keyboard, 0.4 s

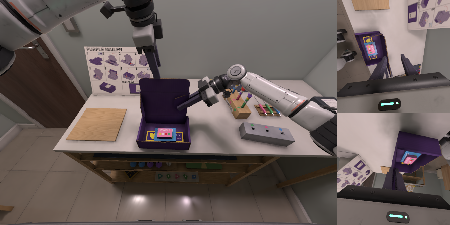R 54 406 403, -77 64 0, 0 0 -100, 9. L -45 231 426, 13 96 26, -2 -26 96, 52. Base. Head 0 48. Camera 1328, 0 74 67, 100 0 0

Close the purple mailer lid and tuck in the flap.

R> x9 L> d18 f27 w4 i1 q1 j6
